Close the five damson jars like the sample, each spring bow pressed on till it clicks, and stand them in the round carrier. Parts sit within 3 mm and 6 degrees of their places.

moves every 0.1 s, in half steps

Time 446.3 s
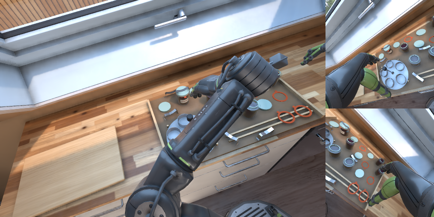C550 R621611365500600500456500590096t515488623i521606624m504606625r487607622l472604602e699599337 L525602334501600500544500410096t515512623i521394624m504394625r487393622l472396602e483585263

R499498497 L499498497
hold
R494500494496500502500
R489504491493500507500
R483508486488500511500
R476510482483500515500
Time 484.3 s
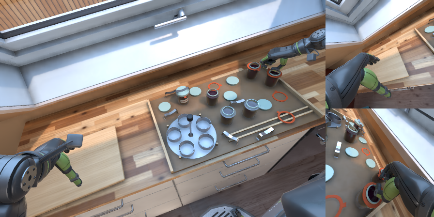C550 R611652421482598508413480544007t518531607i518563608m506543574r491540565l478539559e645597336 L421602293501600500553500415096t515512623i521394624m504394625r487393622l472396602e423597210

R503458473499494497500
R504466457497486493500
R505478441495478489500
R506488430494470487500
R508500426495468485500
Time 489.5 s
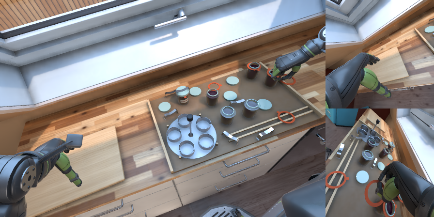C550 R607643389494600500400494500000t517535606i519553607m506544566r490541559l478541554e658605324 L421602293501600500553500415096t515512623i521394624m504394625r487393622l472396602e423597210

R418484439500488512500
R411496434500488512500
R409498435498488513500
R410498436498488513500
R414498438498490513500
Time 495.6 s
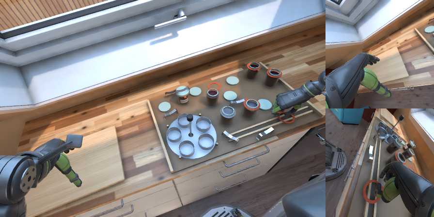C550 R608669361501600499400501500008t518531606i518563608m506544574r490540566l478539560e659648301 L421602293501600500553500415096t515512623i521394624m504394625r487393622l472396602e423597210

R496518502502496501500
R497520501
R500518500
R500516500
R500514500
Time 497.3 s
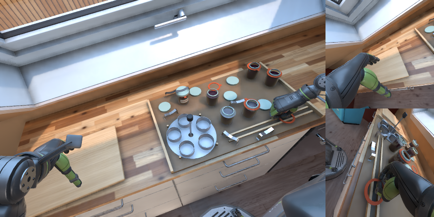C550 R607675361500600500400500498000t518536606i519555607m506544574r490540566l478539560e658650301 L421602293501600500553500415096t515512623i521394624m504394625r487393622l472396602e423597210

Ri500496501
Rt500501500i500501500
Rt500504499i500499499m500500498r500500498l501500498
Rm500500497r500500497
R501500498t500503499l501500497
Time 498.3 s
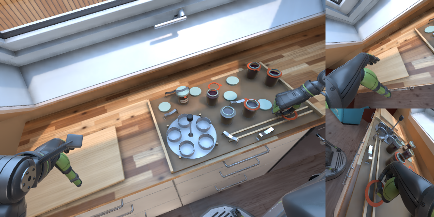C550 R607667361499600500400499500000t517535606i519553607m507544568r490540561l479540555e659648302 L421602293501600500553500415096t515512623i521394624m504394625r487393622l472396602e423597210

R471404497499506504500e507460533
R448406499501508506500e504454541
R426420499500508507500
R410438498501512510500
R398456498501518513500
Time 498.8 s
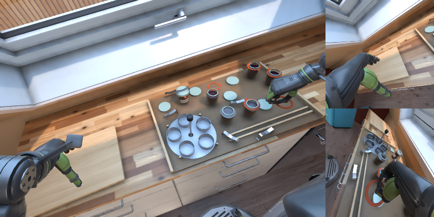C550 R592646361494600501400494508000t517535606i519553607m507544568r490541560l479540555e660636313 L421602293501600500553500415096t515512623i521394624m504394625r487393622l472396602e423597210

R391472498503518514500
R390482500504516512500
R391492498502514511500i500498499e504392534
R398496498502512511500m500500499
R400498499503510509500r500501499l500501499e471334536
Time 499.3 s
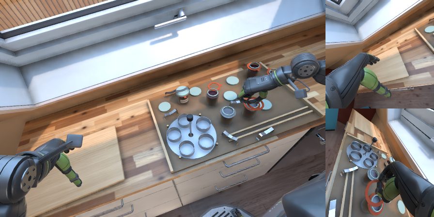C550 R563642361486599503403485521000t517535606i519553607m507544568r490541560l479540555e659609323 L421602293501600500553500415096t515512623i521394624m504394625r487393622l472396602e423597210

R400498499505510511500e442344541
R412502495503508509500t500503499m500500499e434388538
R437500497503506507500
R466500497501504506500
hold
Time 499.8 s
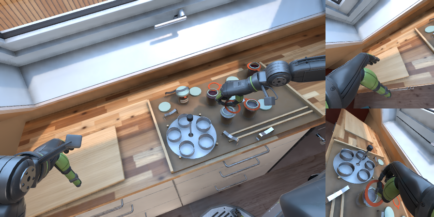C550 R543642361481598506406480528000t517535606i519553607m507544566r490542559l479541554e645581331 L421602293501600500553500415096t515512623i521394624m504394625r487393622l472396602e423597210

Ri500498500
Rm500500501
Rr500500501l500499501
hold
R500498500
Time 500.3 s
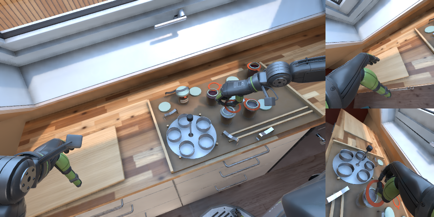C550 R543642361480598506406479528000t517535606i519553608m507544567r490542560l478540554e646581331 L421602293501600500553500415096t515512623i521394624m504394625r487393622l472396602e423597210

R500500500
hold
hold
hold
R502512504501500503500
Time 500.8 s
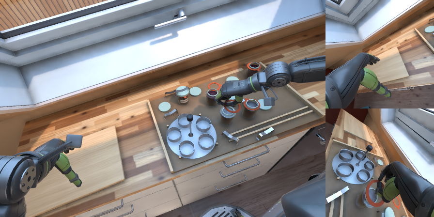C550 R543643362480598506406479528000t517536606i519553608m507544567r490542560l478540555e645581331 L421602293501600500553500415096t515512623i521394624m504394625r487393622l472396602e423597210

R502528511502500508500
R505536515501500510500
R505536515502500508500
R502530511502502508500
R501524506
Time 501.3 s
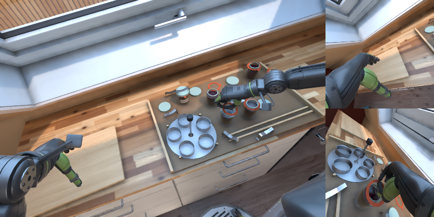C550 R543652365472596507409471529000t517536606i519553608m507544567r490542560l478540555e646587333 L421602293501600500553500415096t515512623i521394624m504394625r487393622l472396602e423597210

R501516503501500503500
R497512501
R496510499
R496508499
R497504501
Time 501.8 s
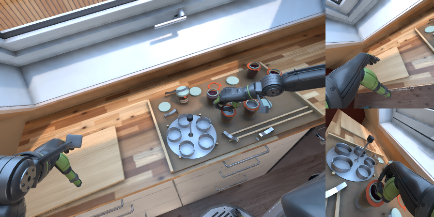C550 R542655366472596507409471528000t517536606i519553608m507544567r490542560l478540555e644586335 L421602293501600500553500415096t515512623i521394624m504394625r487393622l472396602e423597210

hold
hold
Rt500501500i500499499
Rt500499500i500499500
Rt500498500i500502500
Rt500495500i499505500
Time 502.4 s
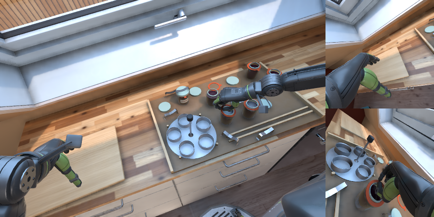C550 R542655366472596507409471528000t517535606i519553608m507544567r490542560l478540555e643586335 L421602293501600500553500415096t515512623i521394624m504394625r487393622l472396602e423597210

Rt500492502i499510500m500500502r500500501l500500501
Rt500491502r500499503l501499502
Rt500492502m500500502r500499504l501499503
Rt501493500m499500505r500498503
R505502496r500500502l500500502
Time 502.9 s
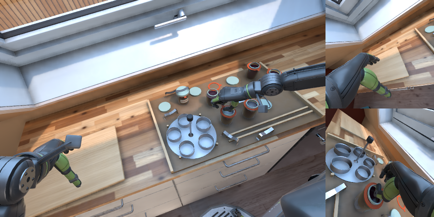C550 R541654366472596508409471528009t517529606i518563608m507544570r491540564l479539557e643586335 L421602293501600500553500415096t515512623i521394624m504394625r487393622l472396602e423597210

R507496497t501494501r500500502l500500502
R506484499t501495500m500500502
R504466498t500497500
R501444498t500504500
R501426498t500507500
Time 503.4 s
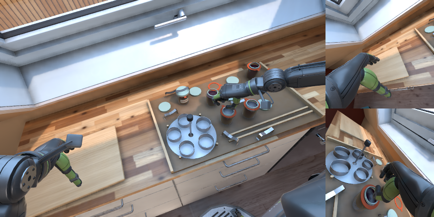C550 R542648366472596507409471528014t518525606i518563608m506544574r491540566l479539559e646586333 L421602293501600500553500415096t515512623i521394624m504394625r487393622l472396602e423597210

R500412500t500506499
R500406500t500504500
R499408502
R498416503
R498434506
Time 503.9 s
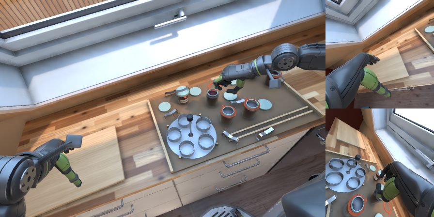C550 R542624367472596507409471528007t518531606i518563608m506544574r491540566l479539559e647583330 L421602293501600500553500415096t515512623i521394624m504394625r487393622l472396602e423597210

R499456509
R499476509
hold
hold
hold
hold
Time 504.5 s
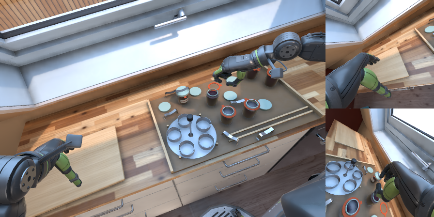C550 R541619369472596507408471528007t518531606i518563608m506544574r491540566l479539559e646580330 L421602293501600500553500415096t515512623i521394624m504394625r487393622l472396602e423597210

hold
R502496497
hold
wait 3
R506498499500502500500
R514496504500504500500
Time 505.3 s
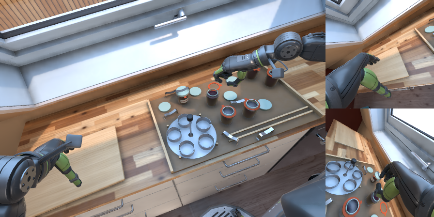C550 R542618369472596508409471529007t518531606i518563608m506544574r491540566l479539559e647581329 L421602293501600500553500415096t515512623i521394624m504394625r487393622l472396602e423597210

R523494508500506500500
R530494513500506500500
R536494514500508500500e519512486
R544494517500510500500e521514483
R548494517498512499500e524520482
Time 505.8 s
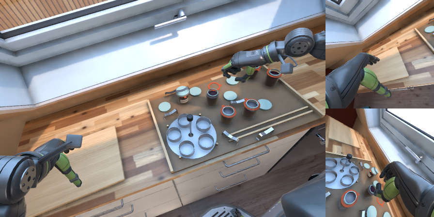C550 R551617373473596509411471536007t518531606i518563608m506544574r491540566l479539559e651584326 L421602293501600500553500415096t515512623i521394624m504394625r487393622l472396602e423597210

R553498518497514501500e525530483
R554500516496514499500e525534483
R552504512494512501500e523544487
R549508513494510501500e522550488
R544512510492510502500e517554492
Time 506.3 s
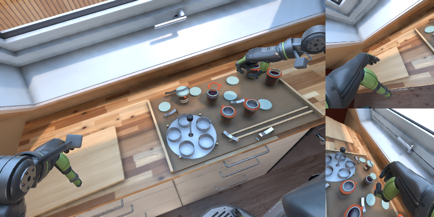C550 R564619378472596508416472547007t518531606i518563608m506544574r491540566l479539559e658596322 L421602293501600500553500415096t515512623i521394624m504394625r487393622l472396602e423597210

R536514507490508501500e507552500
R527516503490506501500e504556505
R517520499490504501500e499556509
R504520498490500501500e489558517
R492520495490498501500e480554523
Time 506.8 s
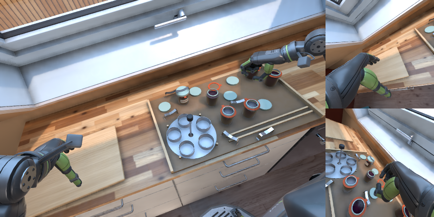C550 R569624378471596500418476552007t518531606i518563608m506544574r491540566l479539559e658612324 L421602293501600500553500415096t515512623i521394624m504394625r487393622l472396602e423596210

R481514492491494499500e470550531
R473512490492492495500e465544535
R464506489494490494500e458538539
R458502487497488493500e455530540
R455496485498488492500e448520542
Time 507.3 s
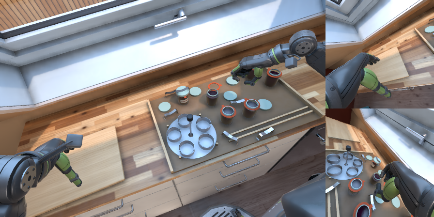C550 R560627376476597492413483546007t518531606i518563608m506544574r491540566l479539559e648623333 L421602293501600500553500415096t515512623i521394624m504394625r487393622l472396602e423597210

R452492483499488490500e445510543
R452486483502488489500e444504542
R456484483503488488500e446496539
R459482482506488487500e448488535
R463480483508490488500e454484530
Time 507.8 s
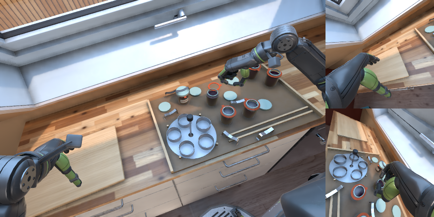C550 R548623372488599493407492536007t518531606i518563608m506544574r491540566l479539559e634623344 L421602293501600500553500415096t515512623i521394624m504394625r487393622l472396602e423597210

R468480484508492488500e456482526
R472480484508494488500e461480522
R477482487507494490500e463482519
R483484489505494492500e468484515
R488488492504496493500e479486510
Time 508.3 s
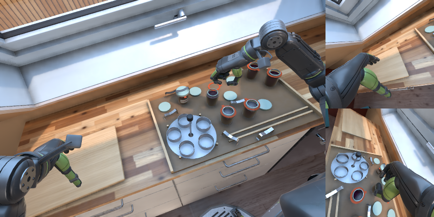C550 R542619369499600498405499530007t518531606i518563608m506544574r491540566l479539559e624618350 L421602293501600500553500415096t515512623i521394624m504394625r487393622l472396602e423597210

R492490495505498496500
R496492495
hold
hold
hold
R488500518500502500500
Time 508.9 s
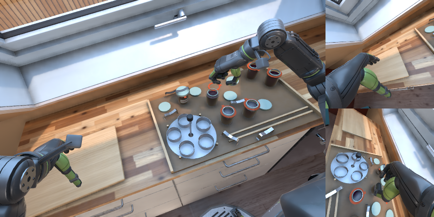C550 R541618369500600500404500529007t518531606i518563608m506544574r491540566l479539559e622617351 L421602293501600500553500415096t515512623i521394624m504394625r487393622l472396602e423597210

R471500541500504500500
R455498564500508500500
R452498581500510500500
R464500594501512498500
R483500594501512498500
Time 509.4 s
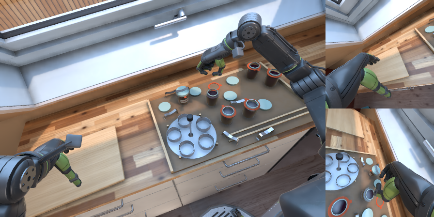C550 R531618387501600499407501536007t518531606i518563608m506544574r491540566l479539559e608614355 L421602293501600500553500415096t515512623i521394624m504394625r487393622l472396602e423597210

R504498577502510501500
R520496556502506501500
R527498539502504501500
R525504531502504501500
R530522539502506501500
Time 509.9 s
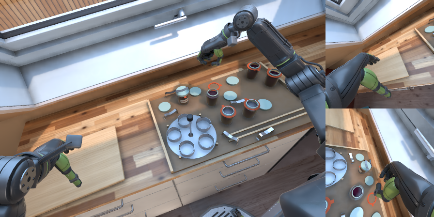C550 R534619402500600499409501542007t518531606i518563608m506544574r491540566l479539559e605612355 L421602293501600500553500415096t515512623i521394624m504394625r487393622l472396602e423597210

R534542551500508500500
R532566557501508498500
R526582555501508498500
R519594548500508500500e505530496
R513598542502508501500
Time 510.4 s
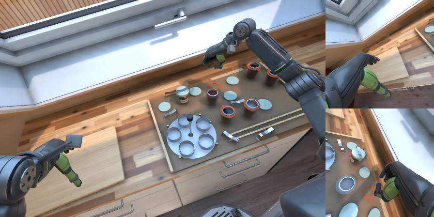C550 R541638417501600499412501548007t518531606i518563608m506544574r491540566l479539559e607618355 L421602293501600500553500415096t515512623i521394624m504394625r487393622l472396602e423597210

R507598536503506499500
R504600534501506498500
R501600534500506500500
R502592530502506501500
R502572523
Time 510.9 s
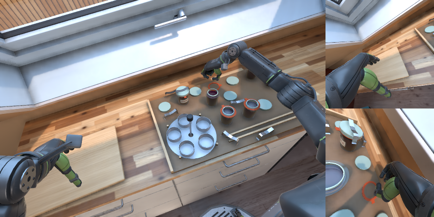C550 R542665427501600499415501553007t518531606i518563608m506544574r491540566l479539559e602628353 L421602293501600500553500415096t515512623i521394624m504394625r487393622l472396602e423597210

R503546514
R501520506500502500500
hold
hold
hold
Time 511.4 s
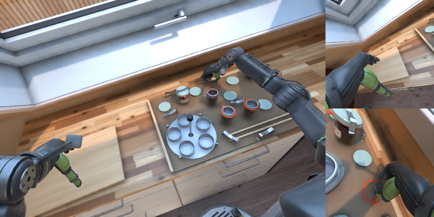C550 R542671429501600499416501554007t518531606i518563608m506544574r491540566l479539559e600629353 L421602293501600500553500415096t515512623i521394624m504394625r487393622l472396602e423597210

hold
hold
R501508498502500501500
R499516497
R499520497502500501500
R499516497
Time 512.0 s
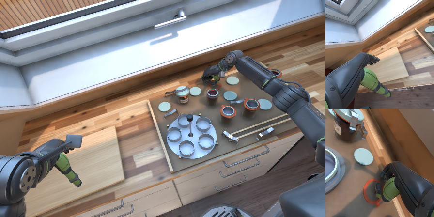C550 R541675429500600500416500554007t518531606i518563608m506544574r491540566l479539559e600631353 L421602293501600500553500415096t515512623i521394624m504394625r487393622l472396602e423597210

R501514498
R501512498
R501508498
hold
Ri500499500
Rt500501499i500497499m500500497r499500497l500501498
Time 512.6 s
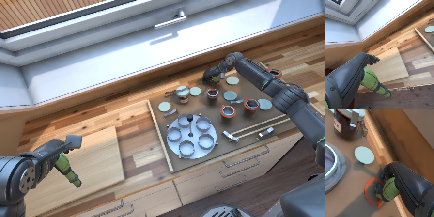C550 R541677429500600500416500554007t518531606i518563607m506544574r491540566l479539559e599632352 L421602293501600500553500415096t515512623i521394624m504394625r487393622l472396602e423597210

Rl501500497
R502502497t500502499m500500497
R503500495m500500497r500500497l500500498
R503498495m500500497l500501498
Rt500498501i500502501m500500502r500500502l500500502
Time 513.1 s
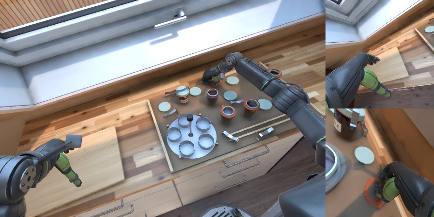C550 R541677429500600500416500554004t518533605i518561606m506544569r490540561l479539556e599632352 L421602293501600500553500415096t515512623i521394624m504394625r487393622l472396602e423597210

Ri499503502m500499504r500499503l501499503
hold
Rt500504501i500497502m500500503r500500503l500500502
Rr500501502
Ri501495500m500501501
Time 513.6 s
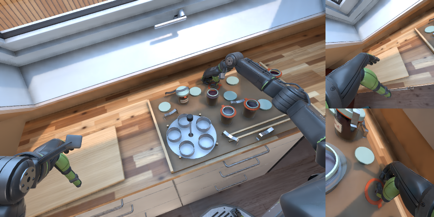C550 R541676429500600500416500554003t518534607i518561608m506543574r490540566l479539559e599632352 L421602293501600500553500415096t515512623i521394624m504394625r487393622l472396602e423597210

Rt500503500i501494500
hold
Ri500495500
Rt499496500i500495500
R504502498t500499499i500498499
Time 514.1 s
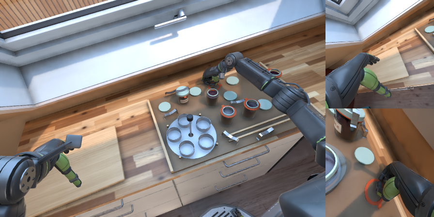C550 R541676429500600500416500554000t518536607i519555608m506543574r490540566l479539560e599632352 L421602293501600500553500415096t515512623i521394624m504394625r487393622l472396602e423597210

Rt500502498i501497498m500500497r500500497l500501498
Rl501500497
Rm500500497r500500497l501500497
Rm500500497r500500497l501500498
R502498497m500500497r500500497l500500498
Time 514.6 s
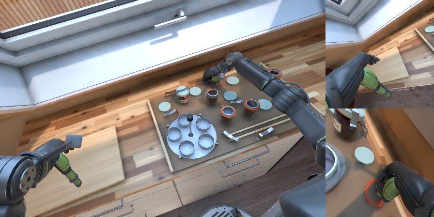C550 R541677429500600500416500554000t518536606i519554607m506544571r490540563l479539557e599632352 L421602293501600500553500415096t515512623i521394624m504394625r487393622l472396602e423597210

R502492497m500500497l500501498
R502480497i500497499m500500497r500501498l500501498
R507460497502508501500
R512442493502520504500
R517420489502530504500e546478499
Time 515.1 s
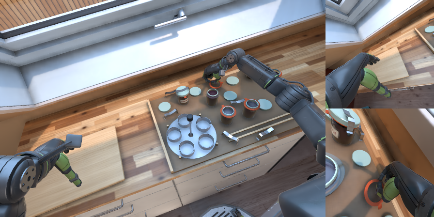C550 R542670429499600501420499560000t517536606i519553607m506544567r490541560l479540554e604631352 L421602293501600500553500415096t515512623i521394624m504394625r487393622l472396602e423597210

R520402487504536505500
R522390485504540505500
R518394483504542505500
R512410479505542503500
R501434469506544502500
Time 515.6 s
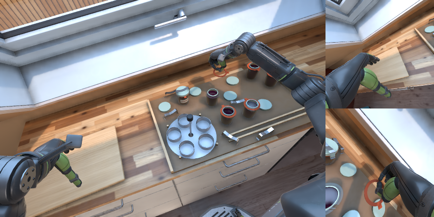C550 R547644425497600506447493584000t517536606i519553607m506544567r490541560l479540554e614623352 L421602293501600500553500415096t515512623i521394624m504394625r487393622l472396602e423597210

R488460456507550500500
R475480443508556498500
R468492436509560497500
R465496436509562494500
R468500443507562493500e426498511
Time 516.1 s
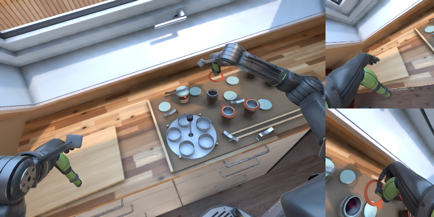C550 R541638411505599515496486599000t517536606i519553607m506544567r490541560l479540554e607623354 L421602293501600500553500415096t515512623i521394624m504394625r487393622l472396602e423597210

R474502452507558493500e422494509
R480504461506548494500e433498504
R482504466504536498500e453472505
R490510475504526505500e484456506
R500514486507518512500e505474503
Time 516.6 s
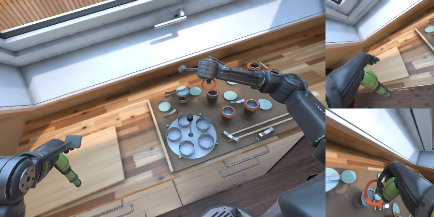C550 R536640401513598517534479592000t517536606i519553607m506544567r490541560l479540554e594618356 L421602293501600500553500415096t515512623i521394624m504394625r487393622l472396602e423597210

R504516493505508511500e512496500
R504510498501502506500
hold
hold
hold
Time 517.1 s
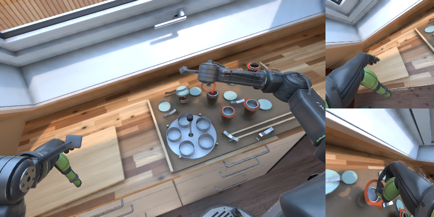C550 R536642401509598519539479590000t517536606i519553607m506544567r490541560l479540554e596617356 L421602293501600500553500415096t515512623i521394624m504394625r487393622l472396602e423597210

R510512499499500502500
R519526500498500503500
R526534500498500503500
R526532500498500503500
R522530500498500503500
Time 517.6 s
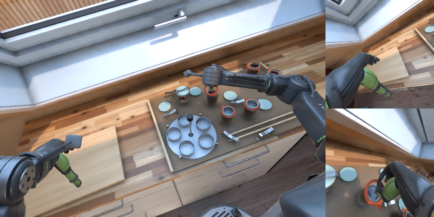C550 R540649401507598517539481590000t517536606i519553607m506544567r490541560l479540554e601621355 L421602293501600500553500415096t515512623i521394624m504394625r487393622l472396602e423597210

R516524498
R510518499501500503500
R504516501
R503512502
R504510505
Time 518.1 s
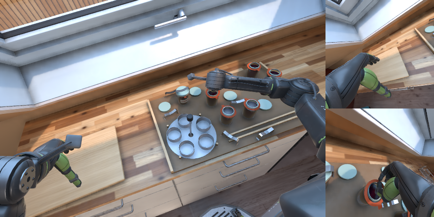C550 R542654401505598517540482590000t517536606i519553607m506544567r490541560l479540554e604624354 L421602293501600500553500415096t515512623i521394624m504394625r487393622l472396602e423597210

hold
hold
R503498499t501504498r500501499
hold
hold
